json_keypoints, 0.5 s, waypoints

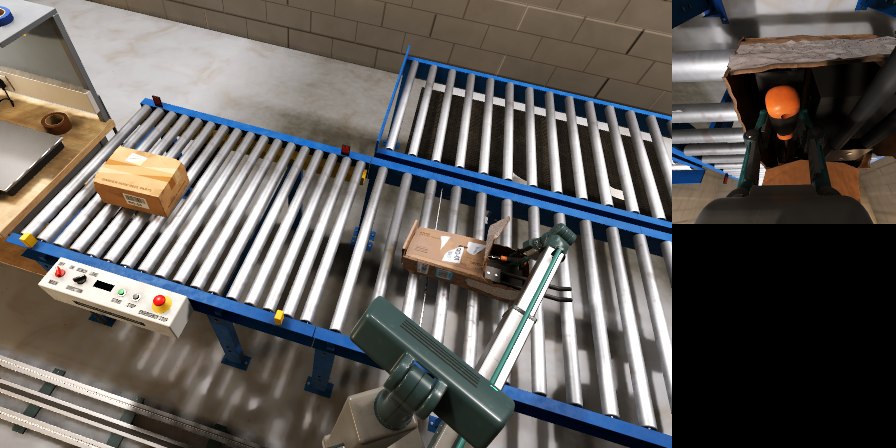R 796 641 863, -30 17 -94, -51 -86 1, 32. Base. Camera -236 79 2176, 22 55 -81, 96 -27 8
{"arm": {"points": [831.5, 620.7, 975.5, 808.9, 663.5, 862.7, 782.3, 618.8, 863.0]}, "base": [0.0, 0.0, 0.000]}

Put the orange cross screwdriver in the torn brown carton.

{"arm": {"points": [829.7, 621.8, 948.7, 791.9, 655.5, 839.4, 781.5, 638.1, 839.5]}, "base": [-0.1, 0.1, 0.000]}
